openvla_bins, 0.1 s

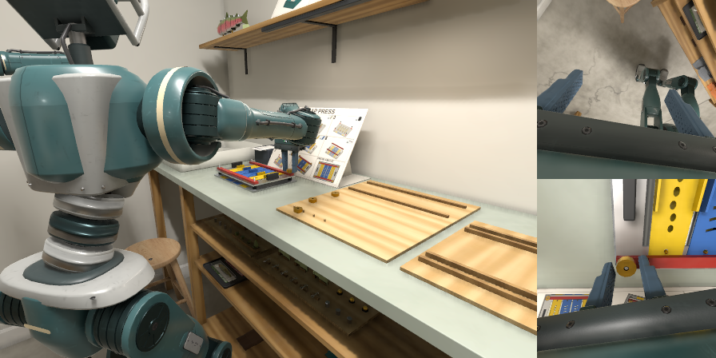R 81 -40 1117, 3 96 28, -75 -16 64, 32. L -614 -183 1041, 3 96 28, 96 5 -29, 110. Base. Camera 327, -3 -96 -28

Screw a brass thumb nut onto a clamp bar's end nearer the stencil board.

128 128 128 126 94 117 75 128 128 128 128 128 128 255 128 128 128
